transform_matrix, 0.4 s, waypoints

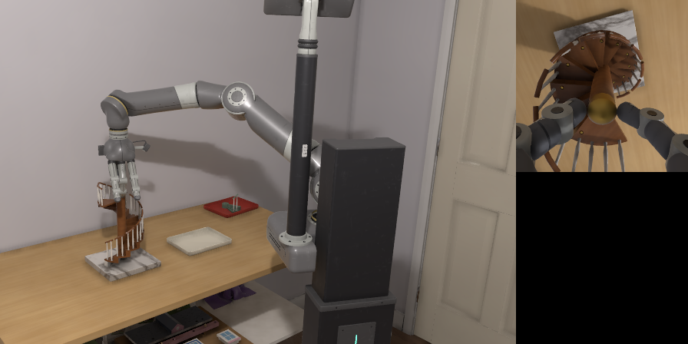R 437 601 274, 0 0 -100, -99 -15 0, 31, tips 0 -28 176, 30 125 157, 0 26 178, -30 124 157. Base. Camera -1366 643 873, 92 -26 -29, -26 -96 4
matrix: 0.146 -0.989 0.000 0.437 -0.989 -0.146 0.003 0.601 -0.003 -0.001 -1.000 0.274; gripper: 0.031; thumb: 0.000 -0.028 0.176; index: 0.030 0.125 0.157; middle: 0.000 0.026 0.178; ring: -0.030 0.124 0.157
base: 0.000 0.000 0.000

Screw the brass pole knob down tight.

matrix: 0.128 -0.992 0.001 0.436 -0.992 -0.128 0.003 0.600 -0.003 -0.001 -1.000 0.274; gripper: 0.011; thumb: 0.000 -0.018 0.173; index: 0.030 0.123 0.159; middle: 0.000 0.011 0.173; ring: -0.030 0.122 0.159
base: 0.000 0.000 -0.001
